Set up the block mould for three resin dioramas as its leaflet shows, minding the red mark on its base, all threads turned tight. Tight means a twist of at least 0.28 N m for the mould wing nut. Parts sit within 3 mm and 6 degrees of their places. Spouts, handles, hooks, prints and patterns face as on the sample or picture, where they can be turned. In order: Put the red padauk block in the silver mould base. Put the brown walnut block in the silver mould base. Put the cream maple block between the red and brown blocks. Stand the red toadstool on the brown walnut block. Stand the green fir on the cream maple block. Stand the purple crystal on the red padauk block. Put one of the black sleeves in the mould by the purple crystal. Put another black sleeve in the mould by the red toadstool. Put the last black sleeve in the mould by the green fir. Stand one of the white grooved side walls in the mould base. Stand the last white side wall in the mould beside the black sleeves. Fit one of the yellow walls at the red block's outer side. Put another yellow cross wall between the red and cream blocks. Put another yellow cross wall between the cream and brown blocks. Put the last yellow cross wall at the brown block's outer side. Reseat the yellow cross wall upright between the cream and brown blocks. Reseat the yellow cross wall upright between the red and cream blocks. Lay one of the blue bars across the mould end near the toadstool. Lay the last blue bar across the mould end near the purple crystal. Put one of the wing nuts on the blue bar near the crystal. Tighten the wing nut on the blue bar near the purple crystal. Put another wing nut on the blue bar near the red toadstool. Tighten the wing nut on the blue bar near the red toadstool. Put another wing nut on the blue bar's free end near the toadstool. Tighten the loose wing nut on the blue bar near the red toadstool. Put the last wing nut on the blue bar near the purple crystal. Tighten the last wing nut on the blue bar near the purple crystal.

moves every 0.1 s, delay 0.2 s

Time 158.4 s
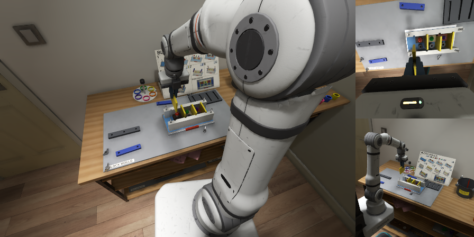C551 R494607371497599510596500530007e525513285

R500511500
R500518500
R500522500
R501522499
R501519499
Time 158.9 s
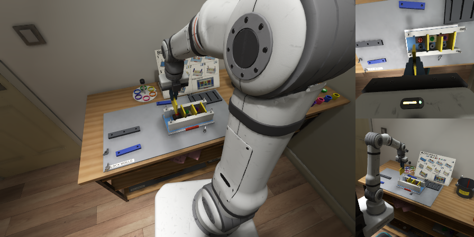C551 R494611371497599510596500530007e525513287

R500514500
R500509500
R500504500
hold
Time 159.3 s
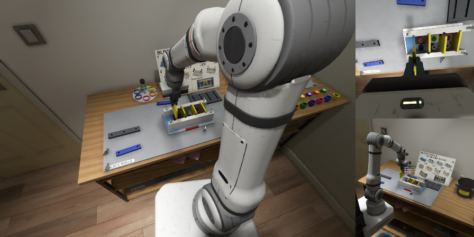C551 R494619371497599510596500530007e523514290

hold
hold
R500499500500500500510
R500499500500500500507
hold
